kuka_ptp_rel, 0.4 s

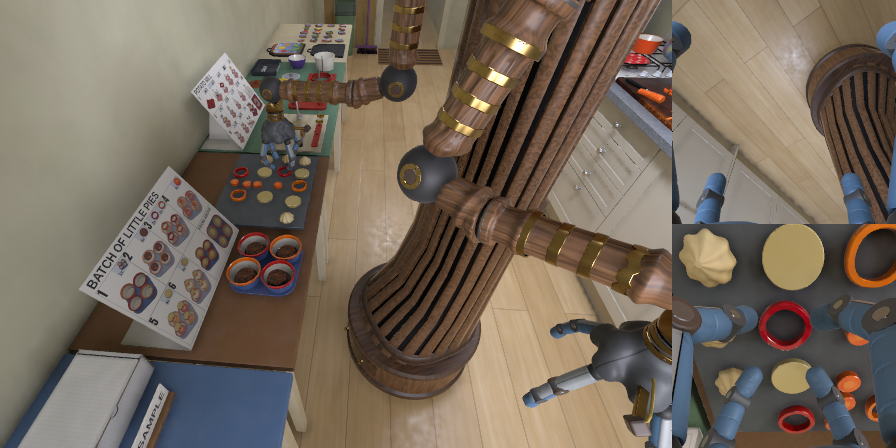R joints 22 -6 13 93 2 -87 -54, 414 -479 72, 0 0 -100, 94 34 0, 71, tips 0 -45 179, 45 0 179, 0 45 179, -45 0 179. L joints -23 26 128 120 -20 -103 53, 110 589 223, 0 0 -100, 97 -25 0, 195, tips 0 110 179, 110 0 179, 0 -110 179, -110 0 179. Torso joints 708. Base. Camera 580 623 841, -23 -66 -72, -94 34 -1

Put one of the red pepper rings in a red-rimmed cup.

R: PTP_REL {A1 -0.18, A2 0.66, A3 -0.01, A4 -5.20, A5 -0.14, A6 4.57, A7 0.08}
R: GRIP(71.2)
